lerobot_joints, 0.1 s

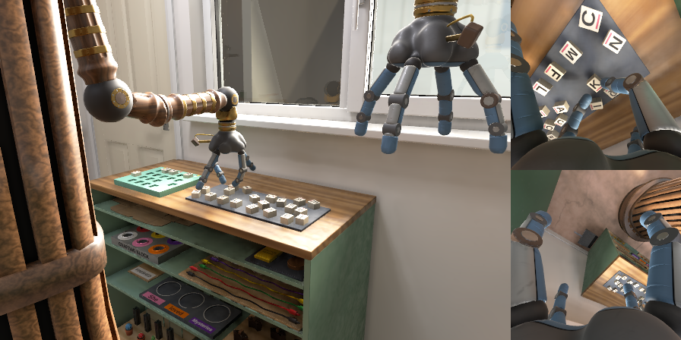R joints 87 87 -121 132 66 -70 -40, 416 -417 320, 0 0 -100, 0 100 0, 195, tips 0 -110 179, 109 0 179, 0 109 179, -109 0 179. L joints -53 5 62 90 -5 -92 -88, 559 275 58, 0 0 -100, -19 98 0, 31, tips 0 25 179, 146 0 157, 0 -25 179, -143 0 160. Torso joints 621. Base. Camera -180 -648 419, 66 70 -26, 73 -69 -1
{"right_j1.pos": 87.0, "right_j2.pos": 86.8, "right_j3.pos": -121.0, "right_j4.pos": 131.8, "right_j5.pos": 65.8, "right_j6.pos": -69.8, "right_j7.pos": -39.8, "right_grip.pos": 100, "right_thumb_x.pos": 0.0, "right_thumb_y.pos": -109.6, "right_thumb_z.pos": 178.9, "right_index_x.pos": 109.4, "right_index_y.pos": 0.0, "right_index_z.pos": 179.0, "right_middle_x.pos": 0.0, "right_middle_y.pos": 109.4, "right_middle_z.pos": 179.0, "right_ring_x.pos": -109.4, "right_ring_y.pos": 0.0, "right_ring_z.pos": 179.0, "left_j1.pos": -52.9, "left_j2.pos": 5.4, "left_j3.pos": 62.0, "left_j4.pos": 89.9, "left_j5.pos": -4.7, "left_j6.pos": -92.3, "left_j7.pos": -88.3, "left_grip.pos": 16, "left_thumb_x.pos": 0.0, "left_thumb_y.pos": 25.4, "left_thumb_z.pos": 179.0, "left_index_x.pos": 146.2, "left_index_y.pos": 0.0, "left_index_z.pos": 157.4, "left_middle_x.pos": 0.1, "left_middle_y.pos": -25.5, "left_middle_z.pos": 178.8, "left_ring_x.pos": -143.3, "left_ring_y.pos": 0.0, "left_ring_z.pos": 160.0, "t1.pos": 621.1, "forward.pos": 0.0, "left.pos": 0.0, "turn_left.pos": 0.0}

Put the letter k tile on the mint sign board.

{"right_j1.pos": 87.0, "right_j2.pos": 86.8, "right_j3.pos": -120.9, "right_j4.pos": 131.8, "right_j5.pos": 65.8, "right_j6.pos": -69.8, "right_j7.pos": -39.9, "right_grip.pos": 100, "right_thumb_x.pos": 0.0, "right_thumb_y.pos": -109.6, "right_thumb_z.pos": 178.9, "right_index_x.pos": 109.4, "right_index_y.pos": 0.0, "right_index_z.pos": 179.0, "right_middle_x.pos": 0.0, "right_middle_y.pos": 109.4, "right_middle_z.pos": 179.0, "right_ring_x.pos": -109.4, "right_ring_y.pos": 0.0, "right_ring_z.pos": 179.0, "left_j1.pos": -52.6, "left_j2.pos": 5.5, "left_j3.pos": 61.9, "left_j4.pos": 88.4, "left_j5.pos": -4.8, "left_j6.pos": -90.8, "left_j7.pos": -88.2, "left_grip.pos": 16, "left_thumb_x.pos": 0.0, "left_thumb_y.pos": 25.3, "left_thumb_z.pos": 179.3, "left_index_x.pos": 146.0, "left_index_y.pos": 0.0, "left_index_z.pos": 157.0, "left_middle_x.pos": 0.1, "left_middle_y.pos": -25.5, "left_middle_z.pos": 178.9, "left_ring_x.pos": -146.4, "left_ring_y.pos": 0.0, "left_ring_z.pos": 157.0, "t1.pos": 621.0, "forward.pos": -0.1, "left.pos": -0.1, "turn_left.pos": 0.0}
